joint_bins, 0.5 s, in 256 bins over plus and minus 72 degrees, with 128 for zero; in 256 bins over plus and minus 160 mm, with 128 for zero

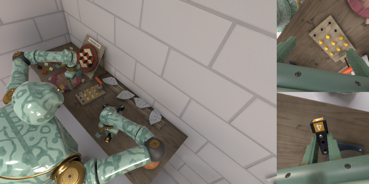R joints 110 32 -105 131 117 -93 102, 356 -103 103, 0 -1 -100, -40 92 0, 20. L joints 106 71 -83 123 141 -124 36, 411 321 193, -1 1 -100, 86 51 0, 110. Torso joints 259. Base. Camera 104 -454 992, 53 40 -75, 69 -72 10

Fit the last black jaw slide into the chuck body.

132 96 129 105 135 134 166 0 128 128 128 128 128 128 128 255 127 128 128 128
